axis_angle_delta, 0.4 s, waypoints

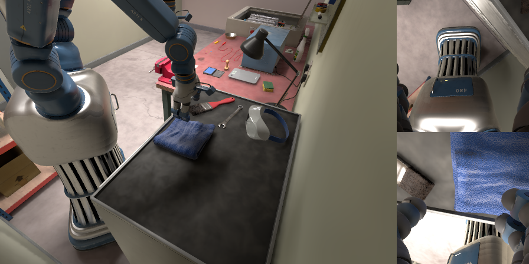R 437 -328 116, 17 15 -97, -73 -65 -23, 70, tips 0 -47 116, 15 46 117, -15 46 118. L 443 -62 223, 0 0 -100, 0 -100 0, 115, tips 0 72 116, 15 -71 117, -15 -71 117. Camera 248 -847 510, 29 67 -68, 93 -36 5

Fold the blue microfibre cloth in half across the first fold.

right position: -5.4 -1.6 5.2; rotation: -0.66 0.75 0.00 7.7; gripper: 7.1; thumb: 0.0 0.1 0.0; index: 0.0 0.1 0.0; middle: 0.0 0.0 0.0
left position: 0.0 0.0 0.0; rotation: -0.44 -0.85 0.27 0.1
